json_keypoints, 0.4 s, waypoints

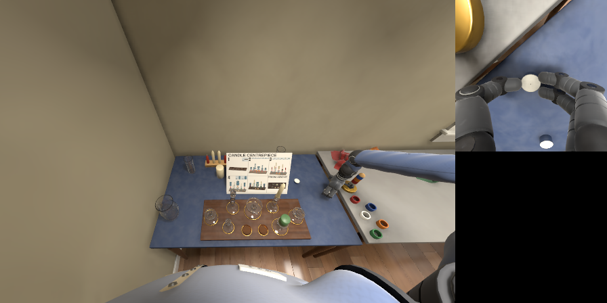R 639 -704 16, 0 0 -100, -75 66 0, 28, tips 0 -28 159, 15 21 160, -15 24 160. Base. Camera 135 -11 984, 68 0 -74, -1 -100 -1
{"arm": {"points": [639.5, -704.1, 135.9, 657.3, -720.3, 15.9, 621.4, -688.5, 15.9], "thumb": [0.0, -27.7, 159.1], "index": [15.2, 21.4, 160.3], "middle": [-15.2, 24.1, 160.5]}, "base": [0.0, 0.0, 0.000]}

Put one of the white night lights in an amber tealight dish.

{"arm": {"points": [639.8, -703.7, 141.9, 651.7, -714.6, 21.9, 627.6, -693.2, 21.9], "thumb": [0.0, -23.4, 157.5], "index": [15.2, 19.7, 159.3], "middle": [-15.2, 20.5, 159.0]}}
